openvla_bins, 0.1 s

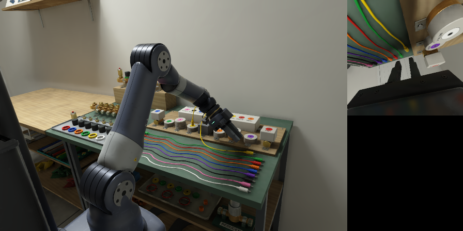R 256 86 896, 66 73 -16, 57 -35 74, 24. Base. Camera 1362, -8 -93 -37

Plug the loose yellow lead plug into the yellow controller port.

129 132 129 125 124 122 55 128 128 128
